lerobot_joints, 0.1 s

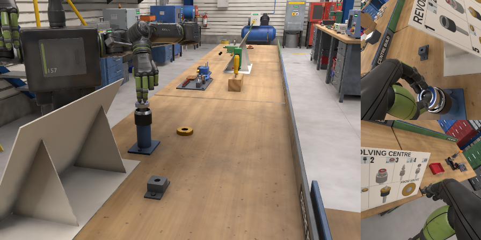R joints 116 40 -71 104 84 -104 62, 456 -150 374, 0 0 -100, 100 0 0, 96, tips 15 -12 123, 21 106 124, 4 106 125, -13 107 122, -28 104 102. L joints 105 60 -93 124 71 -72 57, 459 195 183, 1 0 -100, -98 19 -1, 13, tips 15 -34 122, 23 -63 124, 6 -63 124, -10 -40 65, -22 -39 59. Torso joints 429. Base. Camera 1458 -117 466, -86 39 -33, 41 91 -1
{"right_j1.pos": 115.8, "right_j2.pos": 39.8, "right_j3.pos": -70.7, "right_j4.pos": 103.6, "right_j5.pos": 84.3, "right_j6.pos": -103.6, "right_j7.pos": 61.8, "right_grip.pos": 100, "right_thumb_x.pos": 15.0, "right_thumb_y.pos": -12.0, "right_thumb_z.pos": 123.1, "right_index_x.pos": 21.1, "right_index_y.pos": 105.6, "right_index_z.pos": 124.2, "right_middle_x.pos": 3.9, "right_middle_y.pos": 106.3, "right_middle_z.pos": 125.3, "right_ring_x.pos": -12.5, "right_ring_y.pos": 106.7, "right_ring_z.pos": 121.6, "right_little_x.pos": -28.1, "right_little_y.pos": 104.4, "right_little_z.pos": 102.2, "left_j1.pos": 105.2, "left_j2.pos": 59.9, "left_j3.pos": -93.1, "left_j4.pos": 123.7, "left_j5.pos": 71.2, "left_j6.pos": -72.0, "left_j7.pos": 56.6, "left_grip.pos": 14, "left_thumb_x.pos": 15.5, "left_thumb_y.pos": -34.5, "left_thumb_z.pos": 122.3, "left_index_x.pos": 23.5, "left_index_y.pos": -62.6, "left_index_z.pos": 124.3, "left_middle_x.pos": 6.0, "left_middle_y.pos": -63.0, "left_middle_z.pos": 123.9, "left_ring_x.pos": -9.9, "left_ring_y.pos": -40.0, "left_ring_z.pos": 64.9, "left_little_x.pos": -21.5, "left_little_y.pos": -38.9, "left_little_z.pos": 58.8, "t1.pos": 428.8, "forward.pos": 0.0, "left.pos": 0.0, "turn_left.pos": 0.0}

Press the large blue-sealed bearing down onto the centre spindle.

{"right_j1.pos": 115.8, "right_j2.pos": 39.8, "right_j3.pos": -70.7, "right_j4.pos": 103.6, "right_j5.pos": 84.3, "right_j6.pos": -103.6, "right_j7.pos": 61.8, "right_grip.pos": 100, "right_thumb_x.pos": 14.9, "right_thumb_y.pos": -12.0, "right_thumb_z.pos": 123.1, "right_index_x.pos": 21.1, "right_index_y.pos": 105.6, "right_index_z.pos": 124.2, "right_middle_x.pos": 3.9, "right_middle_y.pos": 106.3, "right_middle_z.pos": 125.3, "right_ring_x.pos": -12.6, "right_ring_y.pos": 106.7, "right_ring_z.pos": 121.6, "right_little_x.pos": -28.2, "right_little_y.pos": 104.3, "right_little_z.pos": 102.2, "left_j1.pos": 105.2, "left_j2.pos": 59.9, "left_j3.pos": -93.1, "left_j4.pos": 123.7, "left_j5.pos": 71.2, "left_j6.pos": -72.0, "left_j7.pos": 56.6, "left_grip.pos": 8, "left_thumb_x.pos": 16.5, "left_thumb_y.pos": -42.5, "left_thumb_z.pos": 120.3, "left_index_x.pos": 22.5, "left_index_y.pos": -58.6, "left_index_z.pos": 123.3, "left_middle_x.pos": 6.0, "left_middle_y.pos": -59.0, "left_middle_z.pos": 122.9, "left_ring_x.pos": -9.9, "left_ring_y.pos": -41.0, "left_ring_z.pos": 63.9, "left_little_x.pos": -20.5, "left_little_y.pos": -39.9, "left_little_z.pos": 57.8, "t1.pos": 428.8, "forward.pos": 0.2, "left.pos": -0.1, "turn_left.pos": 0.0}
